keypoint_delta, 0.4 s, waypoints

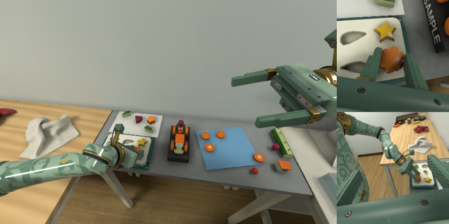R 158 181 221, -98 20 -4, -4 -1 100, 110. L -127 511 299, 30 76 57, 89 -1 -46, 37. Base. Camera 580, 0 70 71, 100 0 0

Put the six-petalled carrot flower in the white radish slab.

R500500500 L500503500492501504509501495 B500500500
